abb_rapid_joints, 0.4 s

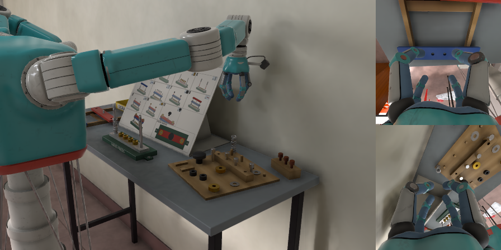R joints 93 48 -74 62 -82 95 49, 588 -267 200, 0 1 -100, -96 27 1, 28, tips 0 -21 123, 20 0 124, 0 20 123, -21 0 123. L joints 99 100 -112 134 -89 65 1, 312 389 86, 0 0 -100, 66 -75 0, 70, tips 0 42 123, 42 0 123, 0 -42 123, -41 0 123. Torso joints 396. Base. Camera -266 -1102 506, 59 74 -32, 78 -62 -1
T_ROB_R: MoveAbsJ [92.9,48.4,-74.0,61.8,-82.0,95.4,49.0], vmax, fine, tool0;
T_ROB_R: g_MoveTo 27.8;
T_ROB_R: Set_thumb [0.0,-20.7,123.1];
T_ROB_R: Set_index [20.4,0.0,123.5];
T_ROB_R: Set_middle [0.0,20.5,123.1];
T_ROB_R: Set_ring [-20.7,0.0,123.0];
T_ROB_L: MoveAbsJ [99.0,100.1,-112.0,134.3,-88.8,65.1,0.8], vmax, fine, tool0;
T_ROB_L: g_MoveTo 70.1;
T_ROB_L: Set_thumb [0.0,41.9,123.1];
T_ROB_L: Set_index [41.6,0.0,122.9];
T_ROB_L: Set_middle [0.0,-41.6,122.8];
T_ROB_L: Set_ring [-41.5,0.0,123.2];
Set_torso [395.8];
Set_base [0.0,0.0,0.0];

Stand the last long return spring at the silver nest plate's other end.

T_ROB_R: MoveAbsJ [86.0,47.5,-75.7,64.8,-85.2,87.8,50.3], vmax, fine, tool0;
T_ROB_R: g_MoveTo 27.6;
T_ROB_R: Set_index [20.5,0.0,123.5];
T_ROB_R: Set_middle [0.0,20.6,123.1];
T_ROB_R: Set_ring [-20.8,0.0,123.0];
T_ROB_L: g_MoveTo 70.7;
T_ROB_L: Set_thumb [0.0,42.5,123.1];
T_ROB_L: Set_middle [0.0,-41.0,122.7];
T_ROB_L: Set_ring [-41.8,0.0,123.2];
Set_base [0.1,0.0,0.0];
